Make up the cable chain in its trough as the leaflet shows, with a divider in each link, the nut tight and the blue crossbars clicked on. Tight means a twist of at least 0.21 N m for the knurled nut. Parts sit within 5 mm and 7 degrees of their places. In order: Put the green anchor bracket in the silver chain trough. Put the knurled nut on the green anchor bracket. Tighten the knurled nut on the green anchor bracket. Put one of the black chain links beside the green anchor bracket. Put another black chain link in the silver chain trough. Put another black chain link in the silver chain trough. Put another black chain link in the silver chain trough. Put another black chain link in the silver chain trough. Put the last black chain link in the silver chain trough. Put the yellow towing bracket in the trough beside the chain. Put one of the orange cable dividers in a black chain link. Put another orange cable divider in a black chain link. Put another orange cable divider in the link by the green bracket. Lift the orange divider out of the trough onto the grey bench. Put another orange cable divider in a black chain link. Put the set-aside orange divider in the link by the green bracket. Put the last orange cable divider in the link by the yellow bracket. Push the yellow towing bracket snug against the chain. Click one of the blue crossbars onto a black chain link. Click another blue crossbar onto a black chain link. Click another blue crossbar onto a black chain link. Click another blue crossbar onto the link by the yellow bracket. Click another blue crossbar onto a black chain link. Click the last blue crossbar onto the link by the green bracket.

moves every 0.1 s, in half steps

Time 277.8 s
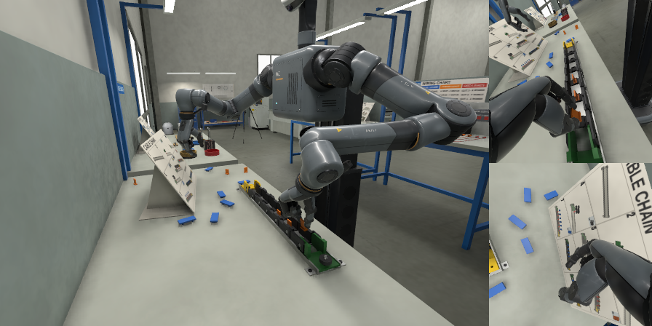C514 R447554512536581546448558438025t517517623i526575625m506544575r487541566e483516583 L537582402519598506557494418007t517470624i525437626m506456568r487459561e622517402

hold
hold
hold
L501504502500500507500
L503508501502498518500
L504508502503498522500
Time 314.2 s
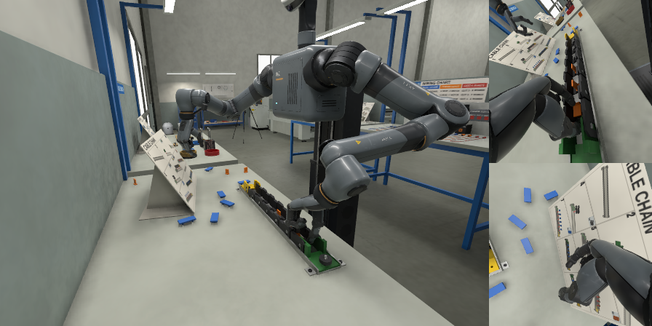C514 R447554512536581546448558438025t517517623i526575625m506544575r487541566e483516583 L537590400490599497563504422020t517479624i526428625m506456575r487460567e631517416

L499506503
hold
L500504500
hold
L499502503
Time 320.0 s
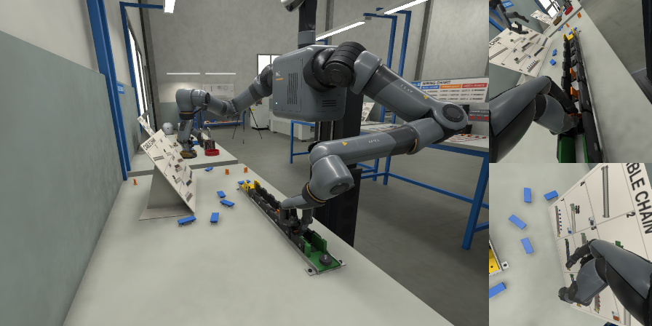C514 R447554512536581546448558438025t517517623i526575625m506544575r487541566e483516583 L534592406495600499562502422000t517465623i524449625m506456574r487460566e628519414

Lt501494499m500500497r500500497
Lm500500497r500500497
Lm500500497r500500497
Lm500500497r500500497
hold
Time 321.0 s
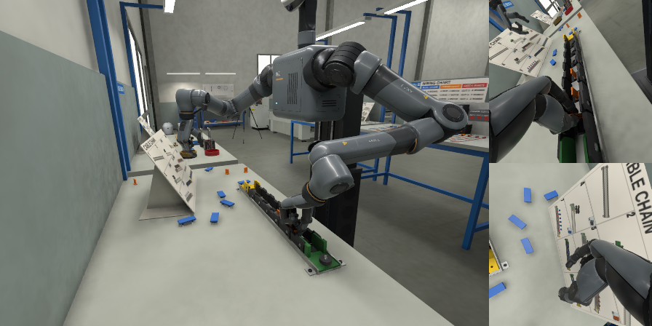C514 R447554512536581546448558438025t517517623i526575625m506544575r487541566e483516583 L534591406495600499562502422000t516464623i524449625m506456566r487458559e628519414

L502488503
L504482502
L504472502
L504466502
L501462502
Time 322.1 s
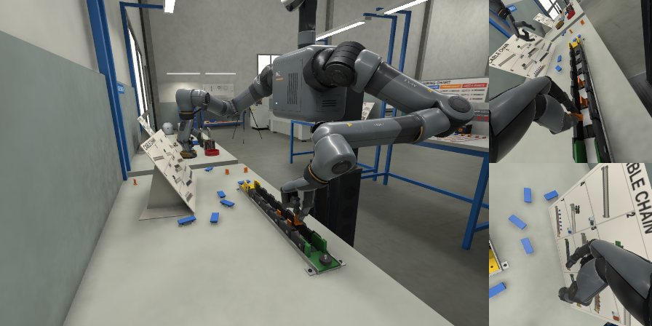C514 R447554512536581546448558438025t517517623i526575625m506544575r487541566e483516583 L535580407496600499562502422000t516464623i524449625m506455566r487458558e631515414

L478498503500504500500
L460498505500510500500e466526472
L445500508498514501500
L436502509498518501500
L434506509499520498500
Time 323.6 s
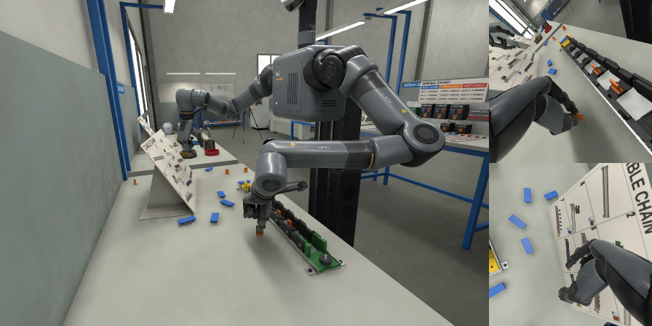C514 R447554512536581546448558438025t517517623i526575625m506544575r487541566e483516583 L508590411495600498531500405000t516464623i524449625m506455566r487458558e601529395

hold
L500500500
L499504498508500497500
L497508495513500494500
L498508497509500496500
L499506498
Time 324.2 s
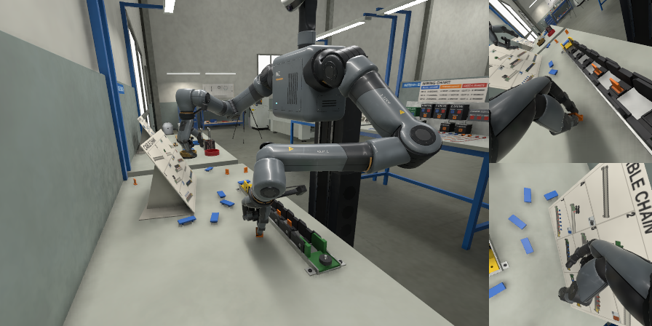C514 R447554512536581546448558438025t517517623i526575625m506544575r487541566e483516583 L508592410498600504531504405000t516464623i524449625m506455566r487458558e599530394

L500504500
L501504502
L501504502
L500504500
L500504500
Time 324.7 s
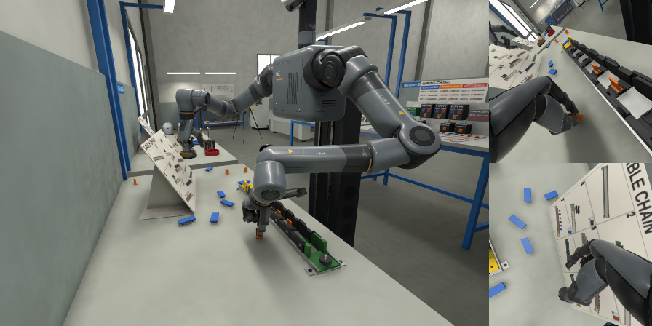C514 R447554512536581546448558438025t517517623i526575625m506544575r487541566e483516583 L508593410498600504531505405000t516464623i524449625m506455566r487458558e599530394

L500504500
L500504500
hold
L500500500
hold
hold
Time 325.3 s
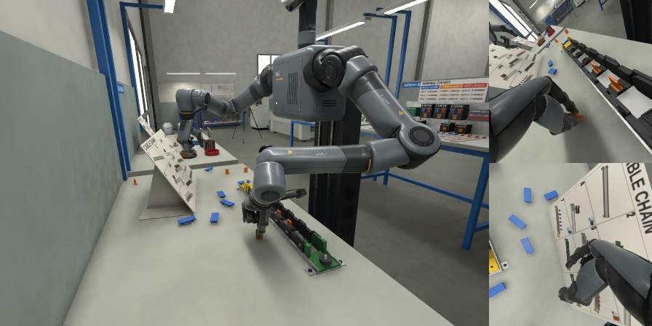C514 R447554512536581546448558438025t517517623i526575625m506544575r487541566e483516583 L508593410498600504531505405000t516464623i524450625m506455566r487458558e599530394

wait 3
Lt502496499i499505498
Lt501498500i500502500
Lt500501500i500499500
Lt500501500i500499500
Lt500502500i500498500
Lt500502500i500498500
Lt500505500i500494500m500500501r500500501
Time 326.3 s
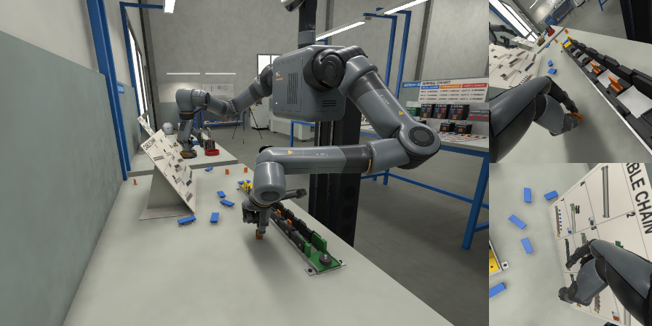C514 R447554512536581546448558438025t517517623i526575625m506544575r487541566e483516583 L508594410498600504531505405000t516467623i524447625m506455566r487458558e599530394

Lt500509500i501487500m500501505r500501504
Lm500500506r500502506
Lt501503500m500500506r500501505
Lm500500504r500501504
Li500499500m500501503
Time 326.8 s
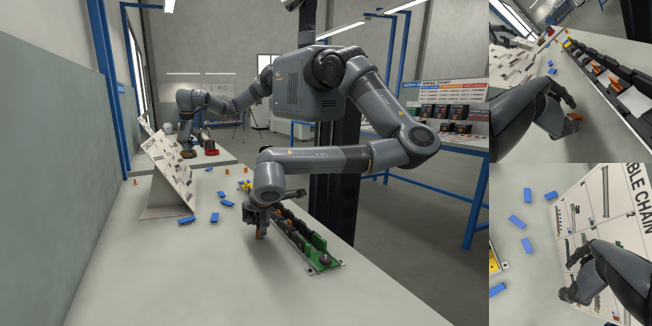C514 R447554512536581546448558438025t517517623i526575625m506544575r487541566e483516583 L508594410498600504531505405012t517474623i525435625m506456572r487459564e599530394

Lr500500502
Lm500500501
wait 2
R502496503498498501500 L502498499
R507492510496490501500
R520498537485468503500 L500498500
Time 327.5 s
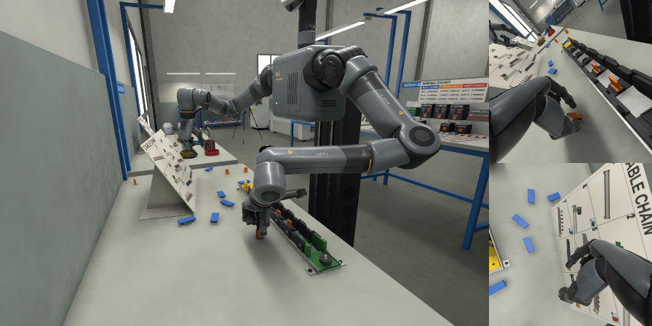C514 R448554513532583546452556432025t517517623i526575625m506544575r487541566e484515584 L508593410498600504531505405012t517474623i525434625m506456575r487460567e599530394

R535508566475446505500 L501492502
R544518583470434506500 L502468503
R545524588471430503500 L502444503
R542530583474430501500 L500434500
R538534578477432499500 L499442498
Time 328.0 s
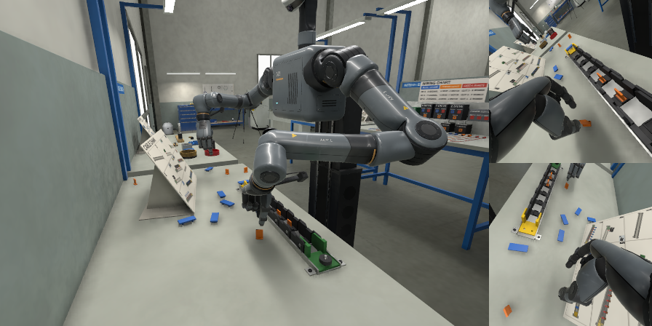C514 R458559533507594534499534406025t517517623i526575625m506544575r487541566e507506607 L508583411498600504531504405012t517474623i525434625m506456575r487460567e600527392

R537536576479436497500e570480532 L499466498
R537538579479438495500e563492522
R540544584478438493500
R541552588478438493500 L498500501
R541564586480444492500
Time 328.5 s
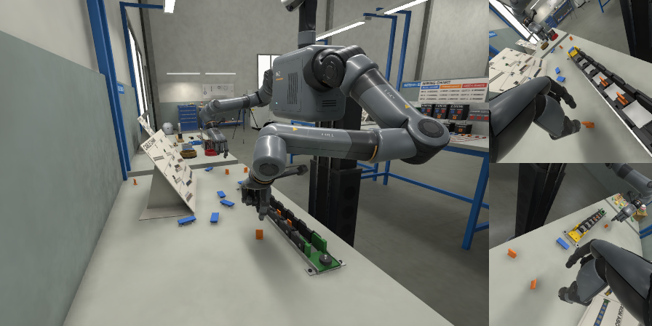C514 R470572556498600509560508420025t517517623i526575625m506544575r487541566e524502614 L508578410498600504531505405012t517474623i525434625m506456575r487460567e601526392

R537572576483454490500
R523560548490472492500
R510538518497488495500
R503518505
hold
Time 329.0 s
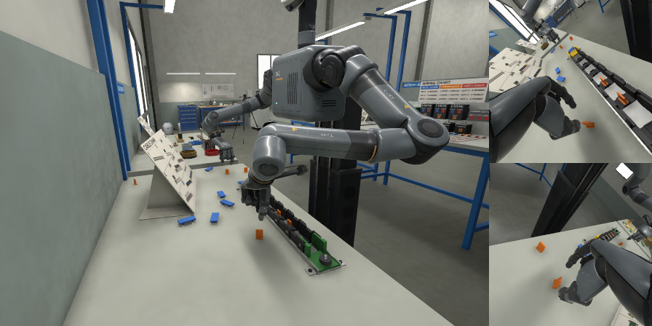C514 R474583564502600501573499432025t517517623i526575625m506544575r487541566e526505613 L508579410498600504531505405012t517474623i525434625m506456575r487460567e601526392

R502502499500500500500
hold
hold
R498518497t500503500i500498500
R497536495500498500500t501505500i500496500
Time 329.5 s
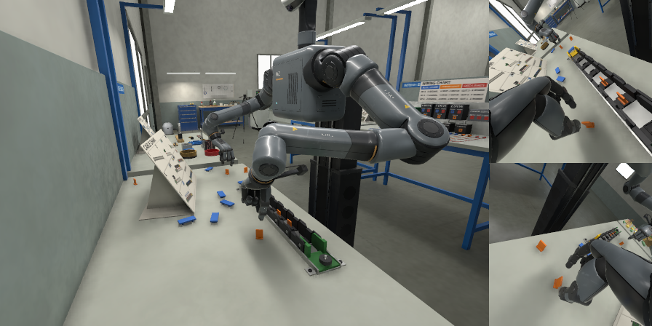C514 R474586564502600501573499432024t517519623i526574625m506544575r487541566e526506613 L508579410498600504531505405012t517474623i525434625m506456575r487460567e601526392

R497540495t501516497i499485497m500500498r500500498
R499534498t500502500i500498500m500499500r500499500
R502524499m500500501r500500501
R502512499
R500504500
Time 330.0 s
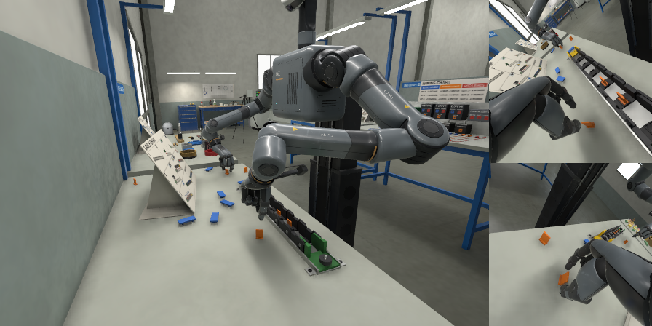C514 R474593563502600501574499432018t517523623i526570625m506544575r487540567e525510611 L508579410498600504531505405012t517474623i525434625m506456575r487460567e601526392

hold
Rt500499500
hold
Rt500503500i500498500
Rt500505500i500496500
R500500500i500496500
Rt500504500i500495500
Rt500503500i500495500
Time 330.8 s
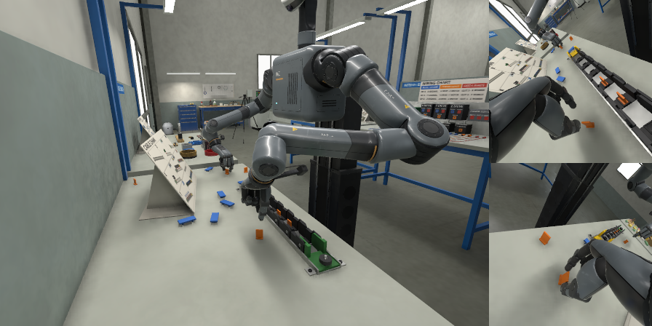C514 R474593563502600501574499433012t517527623i525566625m506544575r487541567e525511610 L508579410498600504531505405012t517474623i525434625m506456575r487460567e601526392

Rt500503500i500495500
Rt500503500i500495500
Rt500501500i500498500
Rt501505499i500495498m500500498r500500498
Rt501509498i499492497m500500497r500500497
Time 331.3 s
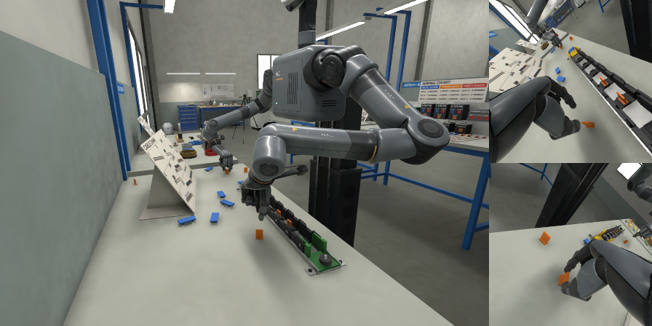C514 R474593563502600501574499432008t517528624i525562625m506544575r487541567e525511610 L508579410498600504531505405012t517474623i525434625m506456575r487460567e601526392

Rt501510497i499491496m500500497r500500497
Rt501511497i499490497m500500497r500500497
Rm500500497r500500497
Rm500500497r500500497
Rt503510498m500500497r500500497
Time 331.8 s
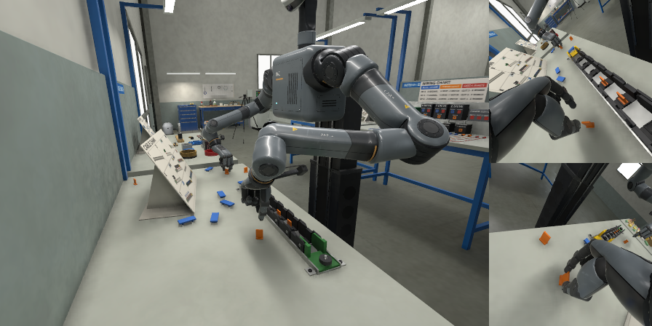C514 R474593563502600501574499432007t515530623i525562625m506544570r487541561e525511610 L508579410498600504531505405012t517474623i525434625m506456575r487460567e601526392

hold
Rm500500497r500501497
R500496500t502509498i499491497m500500497
R500480500t502507498i499492497m500500497r500501498
R502462496502500499500t502506499i499494498r500501499
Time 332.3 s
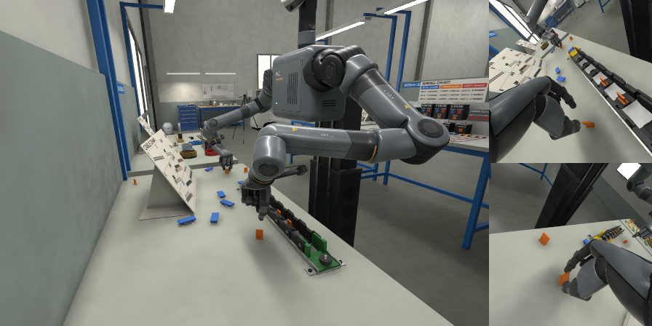C514 R474591563502600501574499432007t516530623i525562625m506544565r487542558e525510611 L508579410498600504531505405012t517474623i525434625m506456575r487460567e601526392

R511444473505502494500t502505499
R520432448510504490500t502505499i499495499m500500501r500500501
R531440421512506485500t502505499i500496499
R538458399513510479500m500500502r500499502
R541474390511514480500t501504499m500500502
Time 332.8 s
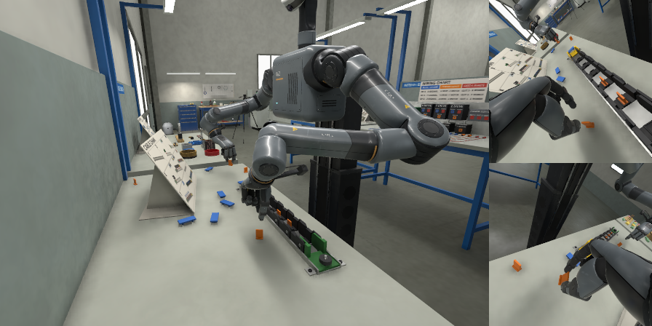C514 R481576547513599511570498429008t517529624i525562625m506544566r487542558e520508611 L508579410498600504531505405012t517474623i525434625m506456575r487460567e600526392

R542482387507518481500r500500502
R545488388504520481500m500500501
R546492386502522482500m500500501r500500501
R546496386500526486500
R546500386499528488500i500496499m500500501
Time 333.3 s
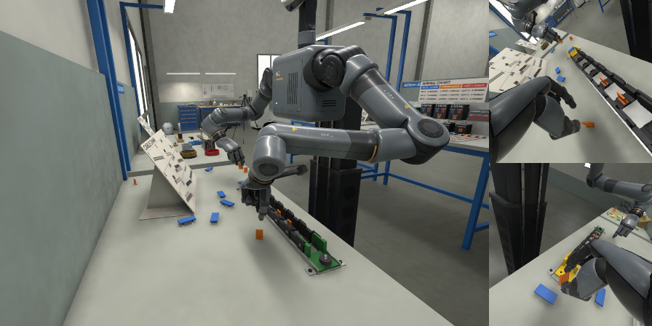C514 R494573517531594513555493416008t517529623i525562625m506544568r487542560e512521601 L508579410498600504531504405012t517474623i525434625m506456575r487460567e601526392

R546502389498530489500
R545502388496532491500
R546506389497534495500r500500501e520556450
R546508389498534497500e527556448
R546512389497536499500e532554444
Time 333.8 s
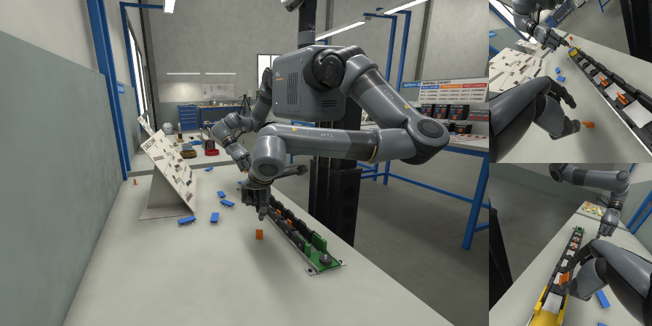C514 R507575486540592503527491404008t517529623i525562625m506544568r487542561e514536587 L508579410498600504531504405012t517474623i525434625m506456575r487460567e601526391

R543520396498536501500e538550443
R535534420500528500500e540538451
R523548448501518502500
R510552476
R502548496
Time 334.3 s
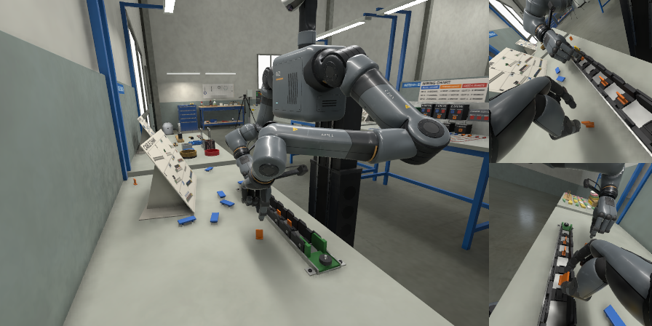C514 R515585467539592496507493401008t517529623i525562625m506544568r487542561e522545576 L508579410498600504531505405012t517474623i525434625m506456575r487460567e601526392

R499530503498502501500
hold
R500504500
hold
hold
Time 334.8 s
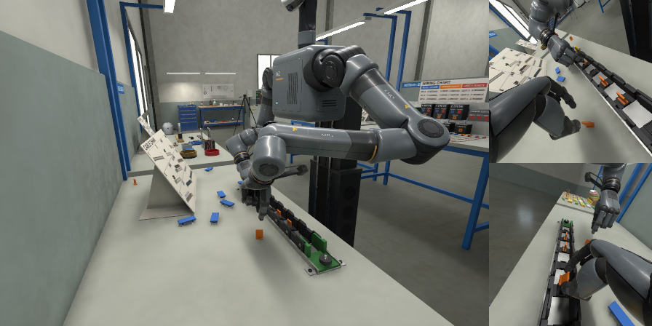C514 R515589467539592495506492401008t517529623i525562625m506544568r487542561e523545576 L508579410498600504531505405012t517474623i525434625m506456575r487460567e601526392

R498500501497492499500
R498502501495486496500
R497506499
R497508499
R500508500
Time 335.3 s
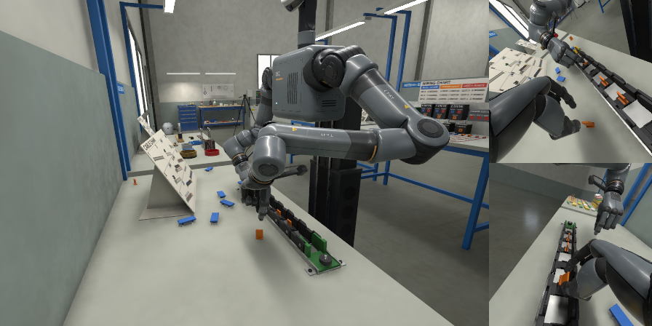C514 R514590467540591495512490401008t517529623i525562625m506544568r487542561e520545575 L508579410498600504531505405012t517474623i525434625m506456575r487460567e601526392

R503506501
R503504501
R500504500
hold
R500504500500498500500
